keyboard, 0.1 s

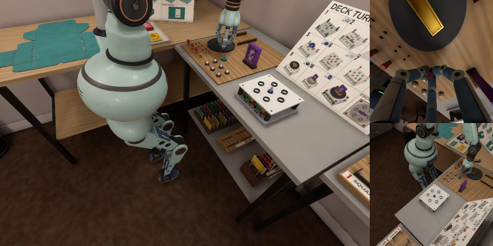R 192 410 835, -5 100 -3, 74 2 -67, 9, tips 0 -12 146, 9 5 146, -12 9 147. Base. Camera 1278, 1 77 64, 100 -2 0

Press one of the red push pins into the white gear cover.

> a21 f1 s4 x9 thumb 0 -2 2 index 2 2 2 middle -4 1 3
